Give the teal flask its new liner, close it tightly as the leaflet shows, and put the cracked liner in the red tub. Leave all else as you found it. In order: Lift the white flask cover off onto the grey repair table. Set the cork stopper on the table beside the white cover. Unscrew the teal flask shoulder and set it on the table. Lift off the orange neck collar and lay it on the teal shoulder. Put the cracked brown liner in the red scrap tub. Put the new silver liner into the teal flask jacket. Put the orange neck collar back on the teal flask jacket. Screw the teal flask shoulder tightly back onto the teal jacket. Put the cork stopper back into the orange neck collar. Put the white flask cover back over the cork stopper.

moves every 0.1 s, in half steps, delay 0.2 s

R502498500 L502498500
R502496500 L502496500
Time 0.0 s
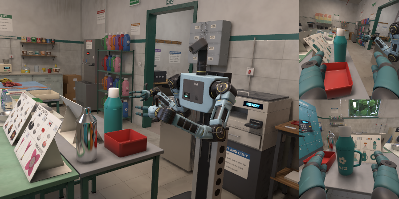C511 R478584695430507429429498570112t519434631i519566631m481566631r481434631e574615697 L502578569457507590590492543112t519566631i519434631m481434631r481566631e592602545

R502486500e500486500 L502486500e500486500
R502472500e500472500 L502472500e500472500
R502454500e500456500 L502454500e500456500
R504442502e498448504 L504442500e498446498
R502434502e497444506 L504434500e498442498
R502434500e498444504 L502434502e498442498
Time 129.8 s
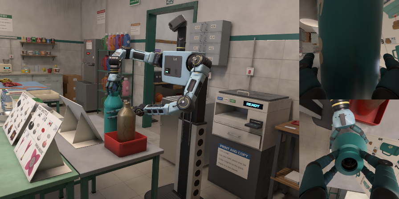C511 R442571649500600500439500421046t519470630i519531631m481532631r481469631e454501723 L444607648414525545453500412112t518582621i519417621m481417620r481583621e560574593

Ri501463485m501463486r501536486 Lt500487509i500511507m500512508r500489507
Ri501463485m501463486r501536486
Ri501463485m501463486r501536486 Lt500487508
Ri501463485m501463486r501536486 Lt500498501i500509505m500508504r500498501
Ri501463485m501463486r501536486 Lt500491503i500514505m500516506r500485506
Ri501463485m501463486r501536486 Lt500480506i500528507m500532509r500470509
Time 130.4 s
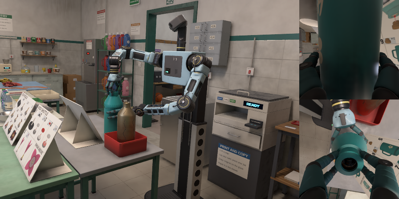C511 R442571649500600500439500421046t519470630i519531631m481532631r481469631e454501723 L444607647414525545453500412112t518572628i519426627m481425626r481576626e560574593

Ri501463485m501463486r501536486 Lt500471507i500539506m500543508r500456509
Ri501463485m501463486r501536486 Li500538506r500458508
R502500498500516500500i501463485m502463486r502536486 Lr500460508
R502500498500546500500i502463485m502463486r502536486 Lt500473506
R502500498500582500500i502463485m502463486r502536486 Li500538506
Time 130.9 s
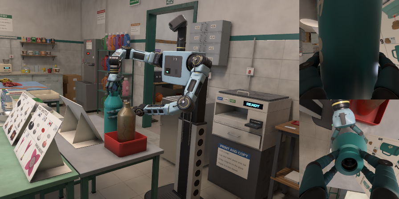C511 R442571649500600500439500421046t519470630i519531631m481532631r481469631e454501723 L444607647414525545453500412112t518569629i519431629m481428627r481572627e560574593

R504500500500612500500i502463485m502463486r502537486
R504500500500628500500i502463485m502463486r502537486e501492494
R504500500500636500500i502463485m502463486r502536486
R504500500500640500500i502463485m502463486r502536486
R502500500500642500500i502463485m502463486r502536486e501490492
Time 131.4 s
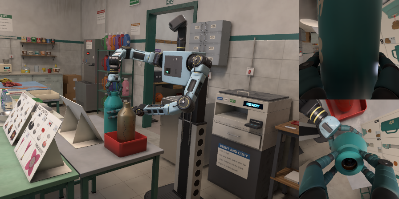C511 R442571649500600500404500473046t519470630i519531631m481532631r481469631e454500723 L444607647414525545453500412112t518569629i519431629m481428627r481572627e560574593

R504500500500642500500i502463485m502463486r502536486
R504500500500642500500i502463485m502463486r502536486
R504500500500640500500i502463485m502463486r502536486
R504500500500640500500i502463485m502463486r502536486e502488496
R504500500500640500500i502463485m502463486r502536486
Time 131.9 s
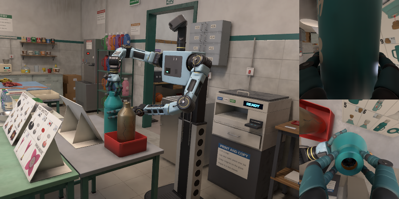C511 R442571649500600500425500566046t519470630i519531631m481532631r481469631e454498722 L444607647414525545453500412112t518569629i519431629m481428627r481572627e560574593

R504500498500642500500i502463485m502463486r502536486
R504500498500642500500i502463485m502463486r502536486
R504500498500642500500i502463485m502463486r502536486
R504500498500640500500i502463485m502463486r502536486e503486492
R504500498500640500500i502463485m502463486r502536486
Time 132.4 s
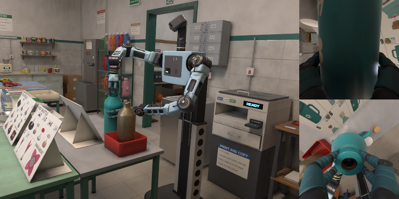C511 R442571649500600500515500599046t519470630i519531631m481532631r481469631e454496722 L444607647414525545453500412112t518569629i519431629m481428627r481572627e560574593

R504500498500640500500i502463485m502463486r502536486
R504500498500642500500i502463485m502463486r502536486
R504500498502642500500i502463485m502463486r502536486
R504500498502640500500i502463485m502463486r502536486e503486488
R504500498502640500500i502463485m502463486r502536486
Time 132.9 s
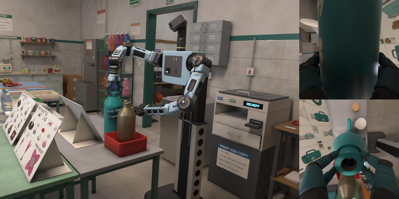C511 R442571649500600500591500541046t519470630i519531631m481532631r481469631e455494721 L444607647414525545453500412112t518569629i519431629m481428627r481572627e560574593

R504500498500640500500i502463485m502463486r502536486 Li500539506r500462508
R504500498500642500500i502463485m502463486r502536486e500498496
R504500498500642500500i502463485m502463486r502536486
R504500498500634500500i502463485m502463486r502537486
R504500498500620500500i502463485m502463486r502537486
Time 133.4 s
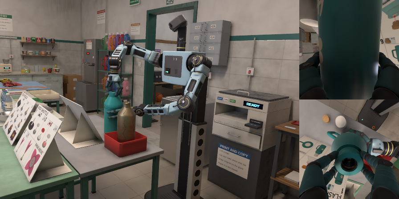C511 R442572649500600500584500446046t519469630i519531631m481532631r481469631e456492720 L444607647414525545453500412112t518569629i519431629m481428627r481572627e560574593

R504500498500592500500i502463485m502463486r502537486
R504500498500556500500i502463485m502463486r502537486
Ri502463485m502463486r502537486
Ri502463485m502463486r502537486
Ri502463485m502463486r502537486
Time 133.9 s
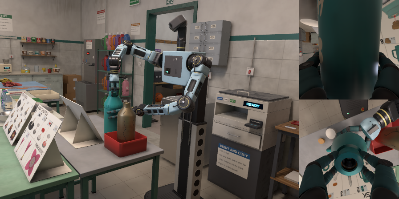C511 R442572649500600500531500405046t519469630i519531631m481532631r481469631e456491720 L444607647414525545453500412112t518569629i519431629m481428627r481572627e560574593

Ri502463485m502463486r502537486
Rt499517496i502471490m502471491r502529491
R504502498t500506499i501490498m501490498r501510498
Rt500499500i500501500m500501500r500499500
Rt500497500i500503500m500503500r500497500
R502500498t500496500i500505500m500505500r500496500 Li500540506m500540508r500463508
Rt500492500i500510500m500509500r500492500
Rt499491500i500508500r500492500
Rt499495500i500505500m500505500r500495500
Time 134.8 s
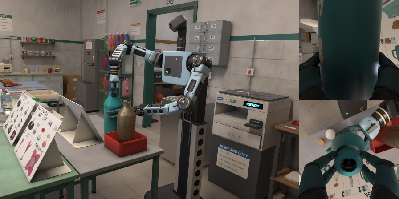C511 R442572649500600500529500404054t519465630i519535631m481535631r481464631e456491720 L444607648414525545453500412112t518569629i519431629m481428627r481572627e560574593

Rr500499500
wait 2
R504498500500470500500t500501501
R504498500500436500500
R504500502500398500500
R502500502500376500500
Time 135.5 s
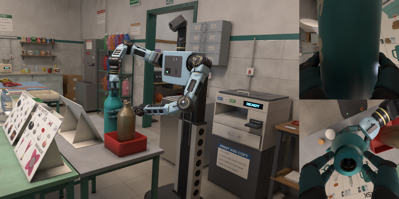C511 R442572649500600500532500405066t519458631i519541631m481541631r481458631e456491720 L444607648414525545453500412112t518569629i519431629m481428627r481572627e560574593

R502500500500364502500
R502500500500358502500
R502498500500356502500e496512500
R502498500500356500500 Lt500472507i500541506m500539508r500464508
R502498500500356500500
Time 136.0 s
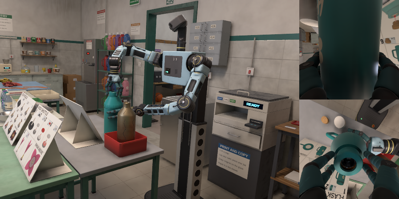C511 R442572649500600500591500459066t519459631i519541631m481541631r481459631e455494721 L444607648414525545453500412112t518569629i519431629m481428627r481572627e560574593

R502500500500356500500
R502498500500354500500e498510502
R504500502500356500500
R504498500500356500500
R504500500500356500500
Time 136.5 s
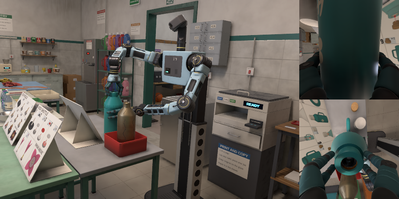C511 R442572649500600500583500556066t519459631i519541631m481541631r481459631e454497722 L444607648414525545453500412112t518569629i519431629m481428627r481572627e560574593

R502500500500354500500e498508500
R502498500498354500500
R502498500498356500500
R502498500498356500500
R502500500500356500500e498508498
